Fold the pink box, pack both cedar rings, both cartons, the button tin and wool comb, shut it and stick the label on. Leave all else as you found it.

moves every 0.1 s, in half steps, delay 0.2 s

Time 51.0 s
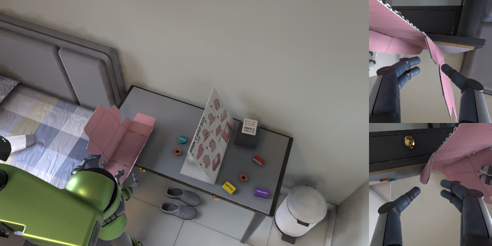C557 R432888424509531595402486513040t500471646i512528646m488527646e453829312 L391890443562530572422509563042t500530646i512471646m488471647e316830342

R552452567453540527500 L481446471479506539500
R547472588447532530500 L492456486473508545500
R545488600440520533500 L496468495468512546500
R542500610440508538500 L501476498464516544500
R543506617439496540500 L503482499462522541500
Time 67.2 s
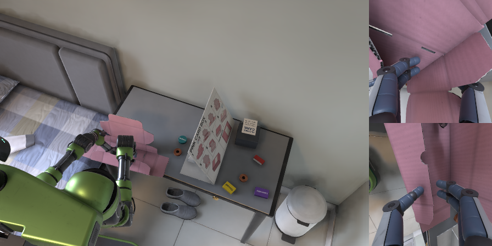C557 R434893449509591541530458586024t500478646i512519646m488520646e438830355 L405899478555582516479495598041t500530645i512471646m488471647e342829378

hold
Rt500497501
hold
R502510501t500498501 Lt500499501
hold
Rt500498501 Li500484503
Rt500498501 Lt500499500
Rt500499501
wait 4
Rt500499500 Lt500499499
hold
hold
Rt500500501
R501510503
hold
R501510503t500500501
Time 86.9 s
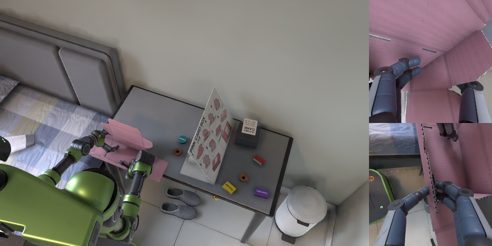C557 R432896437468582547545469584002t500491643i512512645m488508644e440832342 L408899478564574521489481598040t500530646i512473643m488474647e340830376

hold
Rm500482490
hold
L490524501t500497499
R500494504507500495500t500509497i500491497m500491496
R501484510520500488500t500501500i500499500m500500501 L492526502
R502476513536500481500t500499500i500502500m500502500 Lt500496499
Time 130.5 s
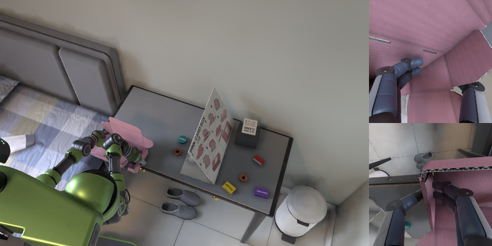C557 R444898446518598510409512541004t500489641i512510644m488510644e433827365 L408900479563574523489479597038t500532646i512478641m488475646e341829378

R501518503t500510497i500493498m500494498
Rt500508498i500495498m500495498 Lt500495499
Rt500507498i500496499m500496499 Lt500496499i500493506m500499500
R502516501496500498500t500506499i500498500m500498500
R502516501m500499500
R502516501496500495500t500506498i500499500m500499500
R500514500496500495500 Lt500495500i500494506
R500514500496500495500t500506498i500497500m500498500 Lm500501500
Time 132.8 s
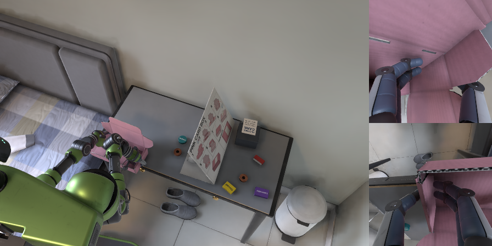C557 R443899446516598510409511541012t500484644i512514645m488514645e433827365 L408900479563574523489479597038t500531645i512477641m488475646e341829378

R502496501i500507501m500508501 L489544494t500495500m500501500
R501500503503500504500 L489542494
Rm500501500
Rm500498500 Lt500496499
Rt500501500i500502500 Lt500497499m500499500
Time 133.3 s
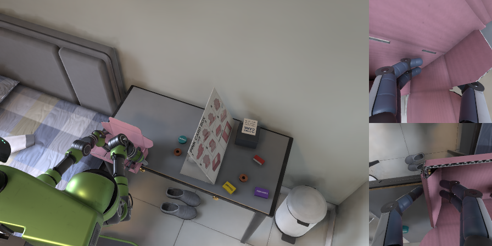C557 R444896446504599516409498541032t500477645i512526646m488526647e435829360 L408900479563574523489479597038t500531646i512477641m488475646e341829378

R492506507492500489500t500504500i500501500m500495500 Li500493506
R485510510487500474500m500500499 Lt500498500
R483510511482500463500t500504501m500501500 Lt500497500i500493506
R488510509480500457500t500504500m500502500 Lt500495500i500494506m500501500
R494506506483500461500t500501500i500498500m500499500
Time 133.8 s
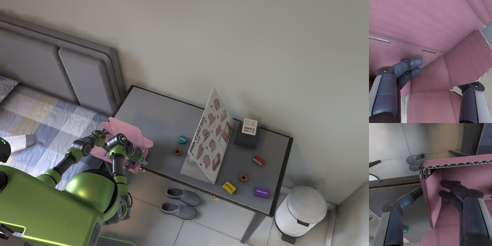C557 R443897446508599513409502541029t500480645i512528647m488524646e434828363 L408900479563574523489479597038t500531645i512477641m488474646e341829378

R498506504486500467500t500512495i500490498m500490498 Lt500495499
R501504503489500478500t500521490i500482495m500482495 Lt500496499
R504504502t500525487i500480493m500480493 Lt500497499m500499500
R504500502500500500500i500487496m500486495 Li500493506
R501498503504498509500t500521490i500491498m500489497 Lt500497500
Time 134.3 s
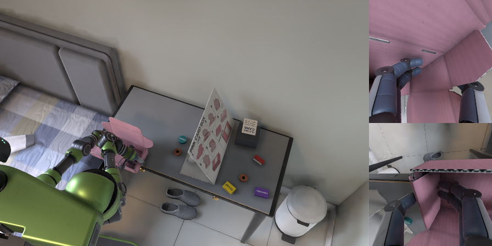C557 R443898446533594503413529539018t500485644i512520645m488518645e429823373 L408900480563574523489479597038t500531645i512477641m488475646e341829378

R501496503508500518500 Lt500495500i500492506m500501500
R503494504512500527500i500491497m500488496 Lt500493499i500493506
R504496502520500534500t500519490i500489496m500487494 Lm500502500
R504496500526498540500t500519490i500488496m500485494 Lt500494499m500501500
R504496500532498545500 Li500492506
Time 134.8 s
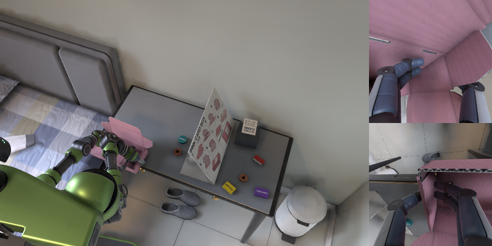C557 R444898446527596505411523540005t500491642i512514644m488513644e431825370 L408900480563574524489478597038t500532645i512479640m488475646e341829378

R504498500534500546500 Lt500496500m500499500
R504498500535500549500t500518491i500487495m500483493
R504500500533502548500 Li500491506
R504498502525502537500m500481491 Lm500499500
hold
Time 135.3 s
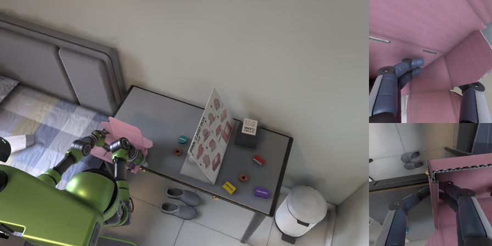C557 R444898445499597524409489540003t500494641i512514645m488514646e437830355 L408900480563574524489478597037t500532645i512479640m488475646e341829378

Rt500515493i500486494m500479490
Li500492506
Lt500495499m500501500
Lt500494499
Rm500478489
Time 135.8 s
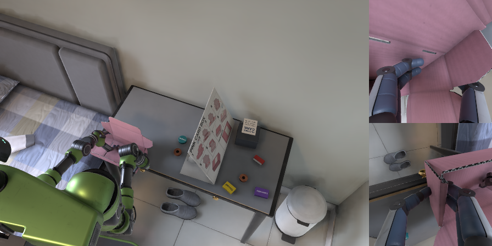C557 R445899445484593534413471539002t500495641i512514645m488515647e439832348 L408900480563574524489478597037t500532645i512479640m488475646e341829378

hold
L494536494500502509500t500493499i500494506m500502500
L494526499491500516500t500489498i500496505m500504499
L485516510483498523500
Rt500514494m500478488 L465508531481498526500t500491498i500495505
L434500548483498523500t500495499i500494504m500499500
R499496502502500501500 L400496566t500499500i500494504m500497501
Rt500513494i500485493m500476487 L382482561495498504500i500497503m500496501
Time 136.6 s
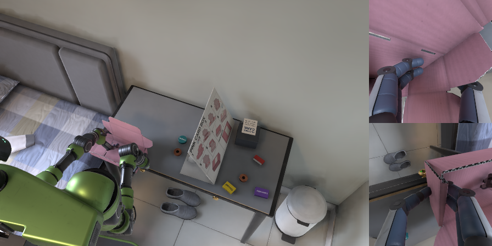C557 R445899445484593534413471539002t500495641i512514645m488515647e439832348 L407900481557580517490486598030t500526644i512478642m488479645e342829381

L380458535499492493500t500505502i500500502m500494501
Rt500513491m500477490 L401444502494486483500i500515499
R503498495500500500500t500510493 L512502495501502503500i500526497
R507498492t500506496i500477491 Li500533496m500506499
Ri500477491 Li500533495m500507499
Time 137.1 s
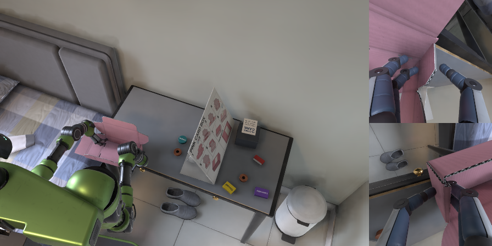C557 R442898448482592534412469537003t500504637i512522647m488526649e438831349 L389896489557581514483494598054t500527645i512447649m488467647e338828383

Rt500508496i500480492m500477491 Li500506499m500502500
Li500496501
L497496496501502498500i500493502
L490478490492496489500i500495501
L480458487482488479500
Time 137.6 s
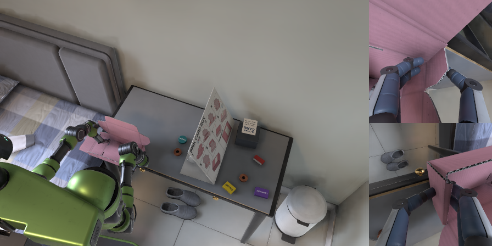C557 R443898447482592534413469538001t500503637i512519647m488521648e439831349 L394898489554583513487493599036t500529646i512479645m488472647e340827386

L473440483473484469500
L473434478468480466500
L495442468462480465500
L526454457452478467500
L550466450444474469500
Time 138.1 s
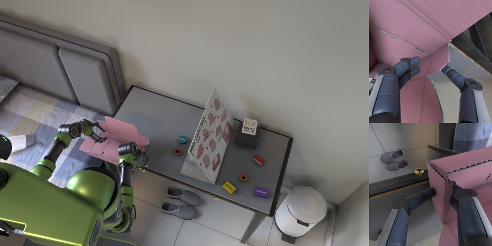C557 R443898447482592534413469538001t500503637i512519647m488521648e439831349 L391891487564576508480506598039t500529646i512472647m488472647e337828383

Rt500509495 L565470449440472472500
L568472451439470478500
L572476448437468481500
Ri500484493m500482492 L581480444435466485500t500488499
Rt500513494 L581480449437464490500t500488498
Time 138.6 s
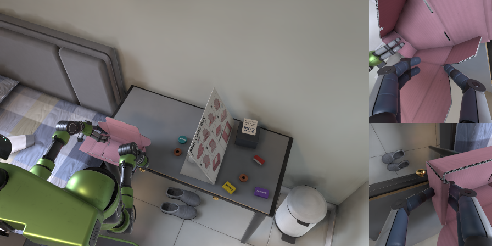C557 R444898446483593534413470538001t500500637i512517647m488519648e439832348 L399882479579562498468544584050t500539647i512472647m488472647e338829382

L586476452438460496500t500497499
L594478449442460502500
Rt500511494i500481492m500480491 L613486444449464506500t500502501
L628500443459472512500
L634526448466486516500t500501500
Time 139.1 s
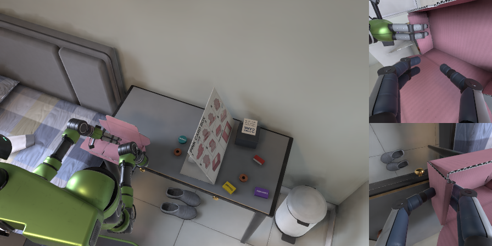C557 R443898447482592534413469538001t500502637i512519647m488520648e439831349 L414878469584554494456574551038t500527645i512472647m488472647e343828384

L626554458471500519500
L592568471481506514500
L553566483488506509500
L521548491
hold
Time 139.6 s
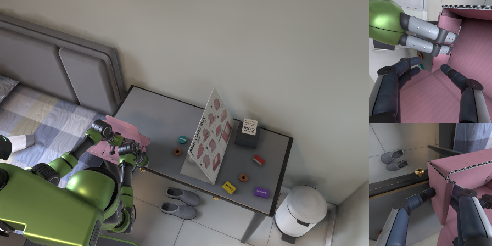C557 R443898447482592534413469538001t500502637i512519647m488521648e439831349 L440884459579560489443579523040t500529645i512472647m488472647e357821392

hold
hold
hold
hold
hold
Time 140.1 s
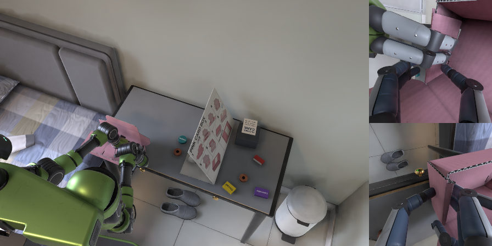C557 R443898447482592534413469538000t500502637i512519647m488521648e439831348 L443890458578561486442579522040t500529645i512472647m488472647e360819395

hold
R498498499 L496498500
hold
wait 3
L487506511500498500500
L477512521
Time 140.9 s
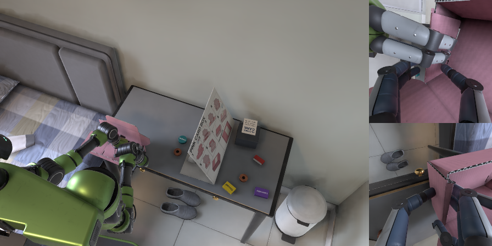C557 R443898447482592534413469538001t500502637i512519647m488521648e439831349 L443890458578561486442578522040t500529645i512472647m488472647e360819395

L477516521
L486516513
L493516505
Rt500511493m500479492 L497516501
L497518501i500504499m500504499
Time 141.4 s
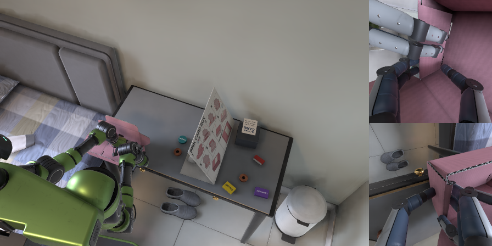C557 R443898447482592534413469537001t500502637i512519647m488521648e439831349 L440893461578561487442579522042t500529645i512470647m488470647e360818397

L498518499i500506499m500506499
L496516498i500507499m500508499
Li500509499m500510499
Li500511499m500512499
Li500512498m500514498
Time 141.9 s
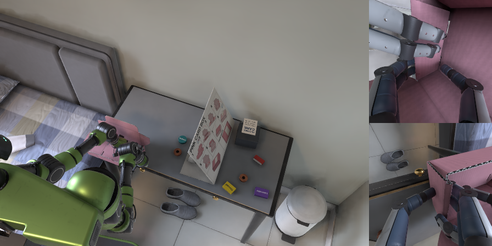C557 R443898447482592534413469537001t500502637i512519647m488521648e439831349 L440895462578561487443579522046t500529645i512466647m488465647e360817399

Li500512498m500516498
Li500513498m500517498
Li500514498m500518497
Lm500518496
Rt500506497i500485494m500484494 Li500514497m500519496
Rt500503500i500489496m500488496 Li500514497m500519496
Rt500500501i500493497m500487496 Lm500513497
Rt500499501i500495498m500488496 Li500507498m500509498
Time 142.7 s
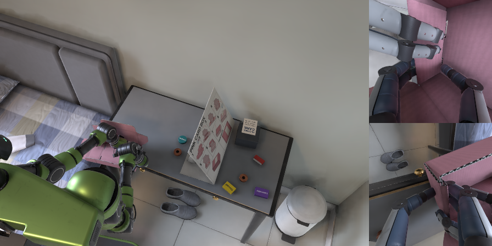C557 R443898447482592534412469537002t500502637i512518647m488524649e438831349 L440895462578561487442579522037t500529645i512475646m488476646e361817399

R502498496t500498502i500497499m500489497 Lm500507498
Rt500497503i500497499m500490497 Li500504499m500505499
R504500497t500497502i500498499 Li500503499m500503499
Rt500497502 Li500502500m500502500
Ri500499499 Li500502500m500501500
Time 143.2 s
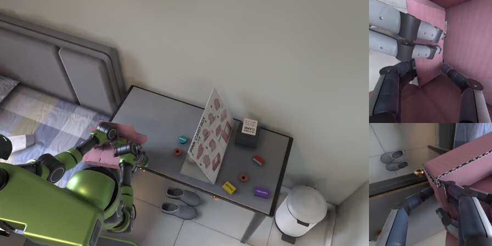C557 R443898447482592534412469537006t500499640i512519647m488524649e438831349 L440895462578561487442578522034t500529645i512477646m488479645e361817399

Rt500498501m500491497 Li500501500m500499500
R501498498 Lm500499500
Ri500500501 Li500501499m500499500
Ri500498500m500492498 Lm500499500
Rt500499500i500498499 Lm500498500
Rm500493498 Li500502500
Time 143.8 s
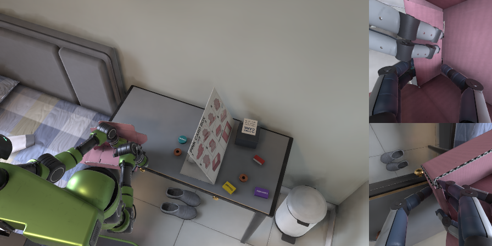C557 R443899447482592534412469537008t500496642i512518646m488523649e438831349 L440896462578561487442578521037t500529645i512473646m488476646e361817399

Ri500498499m500494498 L500490496m500498500
Rt500497502i500499500m500490497 L501482494502502501500
Rm500491497 L503470495
Rt500499501 L500466496m500499500
Rt500501500i500499500m500494498 L494466499
L489472499
Rt500503499m500495499 L486480501i500499500
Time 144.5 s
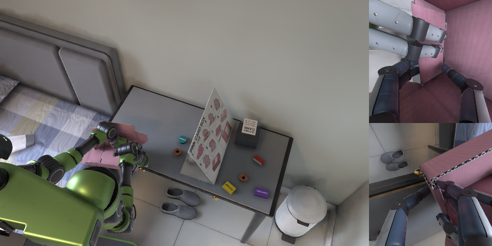C557 R443898447482592534412469537009t500492643i512516646m488520647e439831349 L441892461577562487441578522039t500529645i512473647m488473646e360818397

L486486501i500498500
L488494500
Rt500503499
Ri500499500
hold
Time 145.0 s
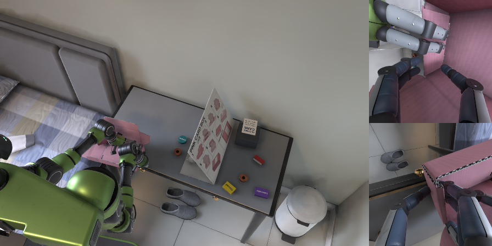C557 R443899447482592534413469538008t500492643i512516646m488519647e439831349 L439889462577562487441578522039t500529645i512473646m488472646e358819396

Rt500503499
Rm500496499
hold
hold
R497496496
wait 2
R498496499
hold
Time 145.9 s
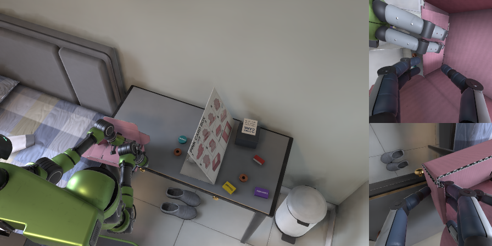C557 R443898447482592534413469538007t500493643i512516646m488519647e438831349 L438889462577562487441578522039t500529645i512472646m488472646e358819396

hold
R498496499t500506497i500497499m500495499
Rt500514493i500491497m500488497
R499494497t500521487i500484493m500481493
R499496497t500521486i500483493m500479492
Rt500521487i500482493m500479492
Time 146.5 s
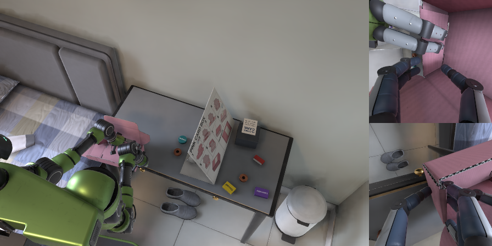C557 R443898447482592534413469537004t500495642i512515646m488519648e438831349 L438889462577562487441578522039t500529645i512472646m488472646e358819396

hold
hold
Ri500482492
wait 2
R498500499 L496502498
R498502499 L496506498
R500504500 L496510498
R500504500 L498510499
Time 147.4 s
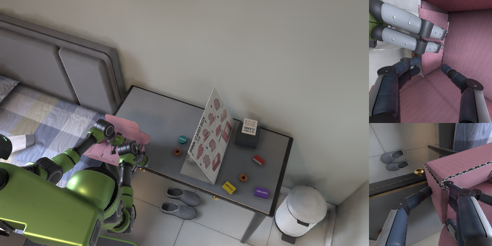C557 R443898447482592534413469537003t500496642i512515645m488518647e438831348 L438889462577562487441578522039t500529645i512472646m488472646e358819396

L498506499
R499500497
hold
hold
hold
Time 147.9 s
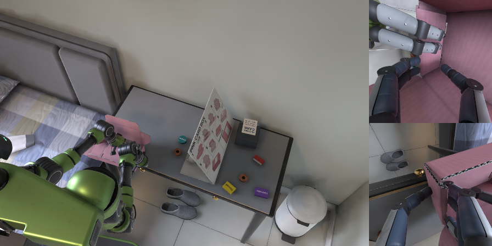C557 R443898447482592534413469537003t500496642i512515645m488518647e438831349 L438891462577562487442578522040t500529645i512472646m488472646e358819396

hold
L498504499
L498510499
L498514499
L498516499
hold
L499512497i500505500m500502500
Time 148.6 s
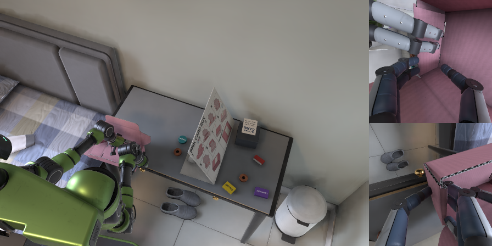C557 R443899447482592534413469537003t500496642i512515645m488518647e438831348 L438892462578561486442578522042t500529645i512469646m488471646e358819396

L499510497i500507500
L499510497i500509500m500505500
Rt500521486m500481493 L498512499501500503500i500511500m500506500
Li500512499m500507499
L499512497i500513499m500509499
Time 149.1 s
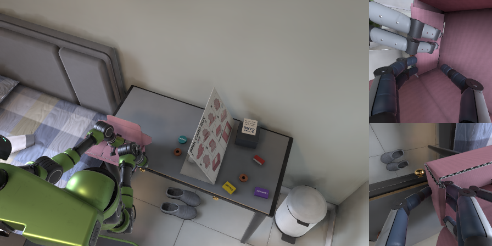C557 R443899447482592534413469537003t500496642i512515645m488517647e438831349 L437893462578561486443579523045t500529645i512465647m488467647e358818397

L499512497i500515498
Li500517498
Li500518498m500509499
Li500519497m500510498
Li500520497
Li500521496m500511498
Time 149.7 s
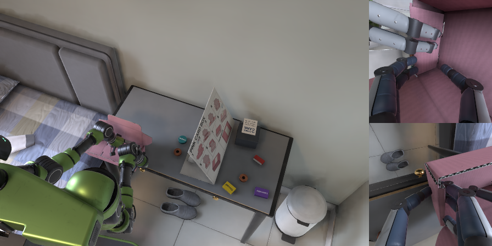C557 R443899447482592535413469537003t500496642i512515645m488517647e438831349 L437893462579560486443579523045t500529645i512465647m488468647e358818397

Li500522496m500511498
Rt500517490i500486495m500487496 Li500523496m500511498
Rt500513493i500490496m500491497 L499514497i500524495m500511497
Rt500510494i500492497m500493498 Li500524495m500511497
Rt500508496i500494498m500494499 Li500526494m500502499
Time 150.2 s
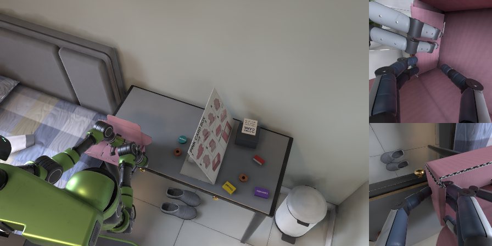C557 R443899447482592535413469537003t500496642i512515645m488517647e438831349 L437893462579560486444579523044t500529645i512467647m488470647e358818398

Rt500506497i500495498m500495499 Li500527494m500495502
Rt500505498 Li500528493m500493502
Rt500504498i500496498m500496498 Li500529493
Ri500497499 Li500530492
Rt500504499 Li500531492
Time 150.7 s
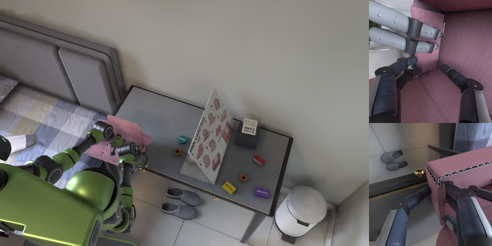C557 R443899447482592535413469538005t500494643i512515646m488518648e438831349 L437893462579560485444580522041t500529645i512466647m488475646e358818398

Li500532491
Li500533491
Rt500504498m500496499 Li500534490
Rt500503499i500498499m500497499 Li500534490
Rt500501500i500499500m500499500 Li500535489
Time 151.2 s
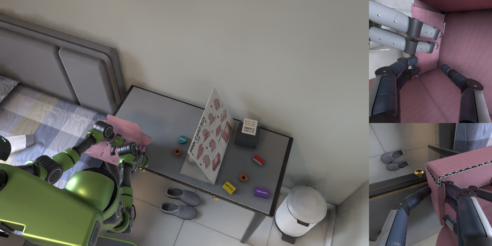C557 R443898447482592534413469538006t500494644i512516646m488518648e438831349 L437893462579560485444580522042t500529645i512467647m488473646e358818398

Rt500499500i500501500m500501500 Li500535489
Rt500498500i500502500m500502500
Rt500496500i500503500m500503500 Li500535488
Rt500496500i500504500m500504500 Li500536488
Rm500503499
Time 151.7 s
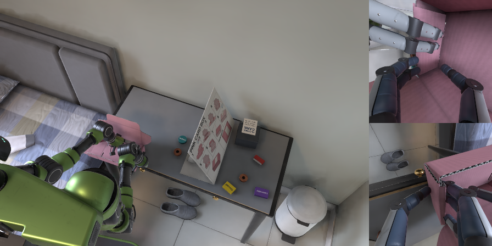C557 R443898447482592534413469537009t500493644i512518647m488520648e438831349 L437892462579560485444580522041t500529645i512469647m488473646e358818398

Ri500502499 L499514497i500536488m500499500
hold
Li500537487
Ri500499499
Ri500498499m500499499
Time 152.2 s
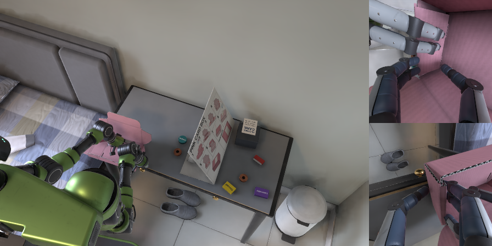C557 R443898447482592534413469538018t500489644i512523646m488525648e438831349 L437892462579560485444580522040t500529645i512470647m488473646e358818398

L497516496i500536487
Ri500498500m500498500
Ri500498500m500498500 L497514496
hold
Ri500498500 L497516496
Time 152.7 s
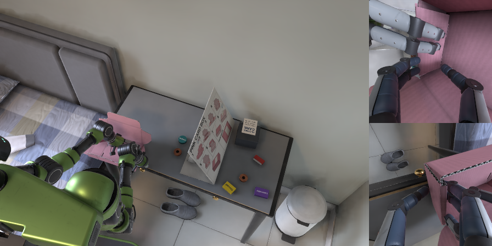C557 R443898447482592534413469538017t500489644i512522646m488525647e438831349 L437892462579560485444580522040t500529645i512472647m488472646e358818398

Rm500498500
Ri500498500
R502502501 L497516496i500534487
Ri500498500
Rm500498500
Li500533487
Ri500497499
Rm500497499
hold
Rt500501502i500499500m500496499 Li500532488
Ri500500501m500497499
Rt500502501i500500501
Rt500505500i500499500
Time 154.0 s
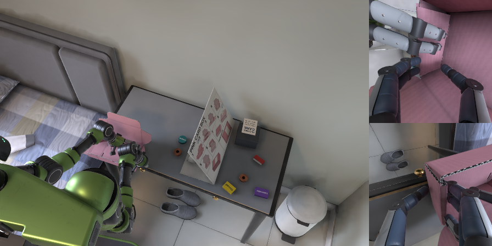C557 R443898447482592534413469537016t500489645i512521647m488524647e438831349 L438892462579560486444580522039t500529645i512473646m488472646e358818398

Rt500502499i500498499
Rt500504498i500495498m500494498 Li500531488
Rt500506496i500492497m500491497
Rt500508496i500491497m500489497 Li500531489
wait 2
Li500530489
hold
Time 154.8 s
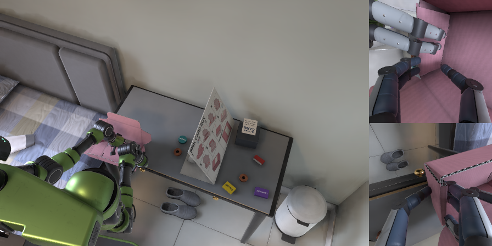C557 R443899447482592534412469537009t500495643i512520646m488522647e438831349 L438892462579560486444579522039t500529645i512473646m488472646e358818398

L492504498
L482484499
R498500504495496497500 L460460506
R491500511482488495500t500505498 L428434510501500503500
R484498516476484489500t500505498i500495499 L402418517i500491504
R483496514478488481500 L377424519i500476509
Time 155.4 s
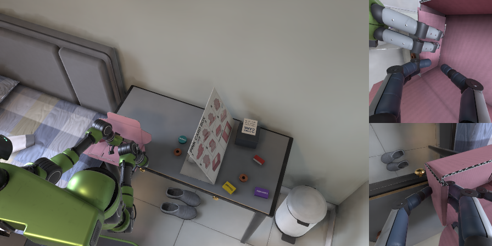C557 R443899448482593533412470537005t500496643i512517645m488520646e438831349 L434889463578562486442578522027t500529645i512497638m488472646e357820396

R487496507482494474500 L372442525505508496500i500474508
R490494501485498469500i500494499 L379464529512520491500i500484504
R494494499485500464500 L400482527524532486500
R496496500486500463500 L424496522533542482500
R496496500487500461500t500508497i500494498 L442506514539546483500i500498500
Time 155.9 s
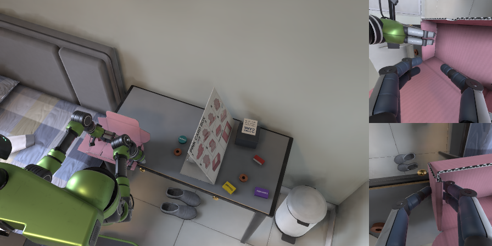C557 R441898449495598519407489534005t500495644i512517646m488518646e436829359 L412876467578560484445579528039t500529645i512474646m488472646e346824391

R497496501486500463500 L454510509545546484500i500499500
R497498501487500465500 L461510504551546487500
R498498499488500468500 L467512502553544491500
R498498499492500477500 L470512501556540494500
R499498497494500485500t500510495m500497500 L471512502557538495500
